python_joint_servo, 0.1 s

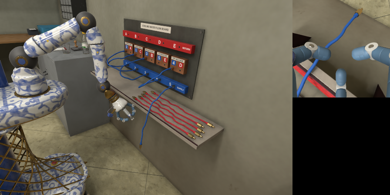R joints 16 55 -13 121 6 -32 -105, 487 -277 726, 45 -43 -78, 28 90 -33, 36, tips 0 -26 133, 23 13 132, -23 13 133. Torso joints 515. Base. Camera 7 -992 1314, 56 69 -46, 79 -61 4
arm.servo_j([0.281, 0.966, -0.234, 2.118, 0.107, -0.560, -1.835])
arm.gripper.move(0.036)
arm.move_thumb(0.000, -0.026, 0.133)
arm.move_index(0.023, 0.013, 0.132)
arm.move_middle(-0.023, 0.013, 0.133)
torso.move(0.515)
base.move(0.000, 0.000, 0.000)

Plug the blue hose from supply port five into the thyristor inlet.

arm.servo_j([0.231, 1.123, -0.236, 2.008, 0.260, -0.547, -1.772])
arm.move_index(0.023, 0.014, 0.132)
arm.move_middle(-0.022, 0.013, 0.133)
